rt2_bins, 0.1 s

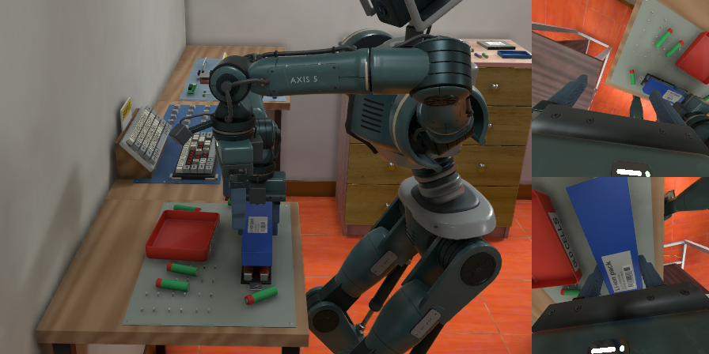R 386 143 62, -1 0 -100, -98 18 1, 58. L 464 374 236, 0 0 -100, 0 -100 0, 110. Base. Camera 581 1320 711, -16 -90 -41, -99 17 1

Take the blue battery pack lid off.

0 128 128 128 128 128 128 142 128 128 128 128 128 128 0 128 128 128
